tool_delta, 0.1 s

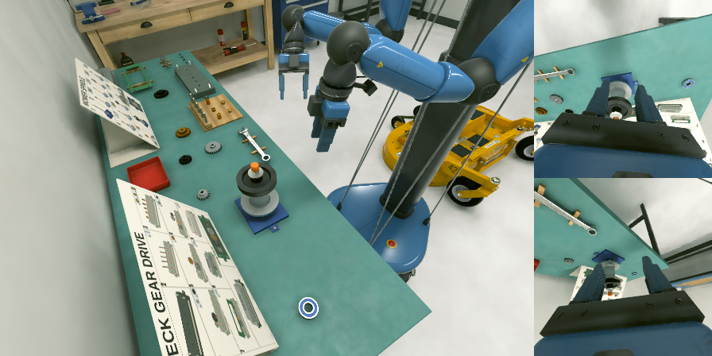R 56 457 761, -3 82 -57, 100 0 -5, 64. L 102 423 492, -14 99 -2, 12 0 -99, 44. Base. Camera 673, -5 75 66, 100 7 0

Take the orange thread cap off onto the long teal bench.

R501496502500500500500 L496500502500501500500 B521493497
